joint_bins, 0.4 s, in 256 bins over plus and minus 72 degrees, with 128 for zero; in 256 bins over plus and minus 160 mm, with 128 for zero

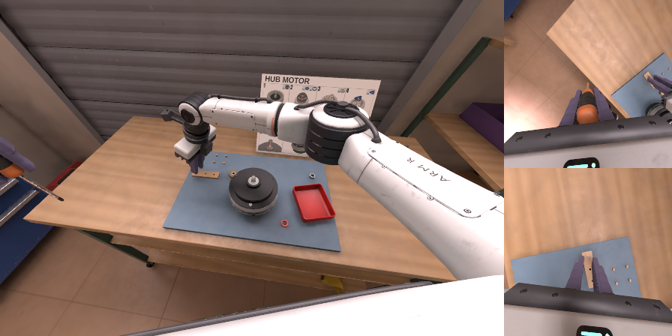R joints 84 -8 -94 50 86 -67 4, 568 127 55, 17 24 -96, 81 -58 0, 20. L joints 114 71 -90 99 102 -111 71, 409 401 271, 0 0 -100, 64 -77 0, 29. Torso joints 383. Base. Head -8 49. Camera 147 -11 509, 65 -9 -75, -14 -99 0

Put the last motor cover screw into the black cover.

127 128 128 128 128 129 128 39 128 128 128 128 128 128 128 0 128 128 128 128 128 128
